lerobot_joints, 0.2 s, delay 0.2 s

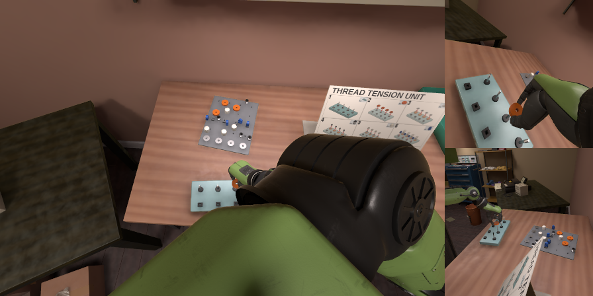R joints -47 22 133 -50 29, 240 -226 103, 0 3 -100, 99 -12 0, 16, tips 15 25 124, 15 68 125, 6 45 63, -10 43 56. Torso joints 849. Base. Head -40 62. Camera 99 -42 785, 36 -30 -88, -64 -77 0
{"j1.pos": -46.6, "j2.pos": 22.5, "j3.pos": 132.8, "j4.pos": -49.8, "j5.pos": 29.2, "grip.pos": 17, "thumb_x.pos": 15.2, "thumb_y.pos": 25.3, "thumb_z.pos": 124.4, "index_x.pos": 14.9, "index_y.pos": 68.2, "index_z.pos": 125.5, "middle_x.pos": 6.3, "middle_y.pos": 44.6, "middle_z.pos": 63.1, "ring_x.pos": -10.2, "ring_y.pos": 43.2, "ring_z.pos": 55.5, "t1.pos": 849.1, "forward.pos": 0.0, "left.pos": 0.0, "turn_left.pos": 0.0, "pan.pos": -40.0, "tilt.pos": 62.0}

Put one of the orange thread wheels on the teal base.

{"j1.pos": -45.6, "j2.pos": 21.3, "j3.pos": 130.4, "j4.pos": -48.5, "j5.pos": 28.4, "grip.pos": 1, "thumb_x.pos": 16.2, "thumb_y.pos": 40.4, "thumb_z.pos": 120.7, "index_x.pos": 17.0, "index_y.pos": 53.2, "index_z.pos": 121.5, "middle_x.pos": 6.3, "middle_y.pos": 44.7, "middle_z.pos": 63.1, "ring_x.pos": -10.2, "ring_y.pos": 43.2, "ring_z.pos": 55.4, "t1.pos": 849.1, "forward.pos": 0.1, "left.pos": 0.0, "turn_left.pos": 0.0, "pan.pos": -39.9, "tilt.pos": 62.0}
